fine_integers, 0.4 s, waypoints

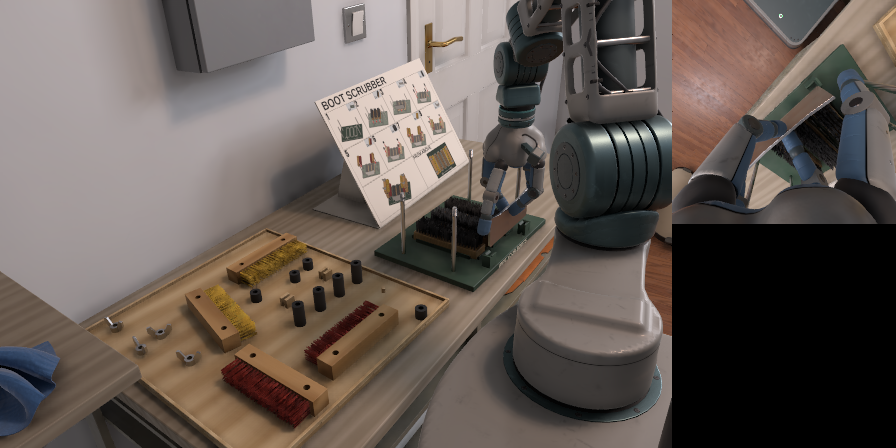R 304 -395 104, 0 0 -100, 100 -5 0, 0, tips 0 -8 156, 97 0 156, 0 9 157, -97 0 156. Base. Camera -45 499 584, 58 -67 -47, -78 -62 -8
30393,-39481,10393,-22763,-21620,-36,0,0,-815,15648,9741,0,15581,0,906,15662,-9731,0,15590,0,0,0

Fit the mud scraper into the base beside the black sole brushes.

30382,-39391,9619,-22792,-21637,-17,31,0,470,14917,9734,0,15586,0,-1151,14311,-9722,0,15596,-2,-1,-1
